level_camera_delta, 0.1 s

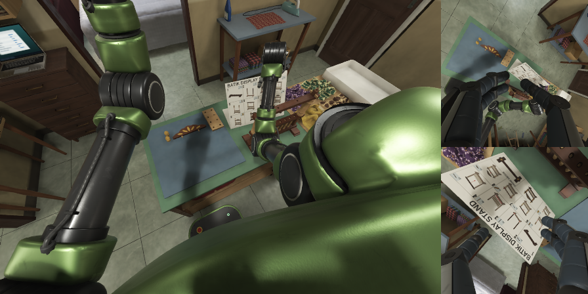R 231 502 686, 4 95 30, -36 29 -89, 88, tips 0 -53 145, 12 52 147, -12 52 146. L -134 88 502, 3 92 40, 58 -34 74, 18, tips 0 18 146, 12 -17 147, -12 -17 146. Base. Head -26 61. Camera 852, 0 88 48, 100 0 0

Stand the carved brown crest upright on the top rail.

R422516522498485501501t500499500i500501500m500500500 L500500500500500500499t500500500i500500500m500500500 B500500500 E500500
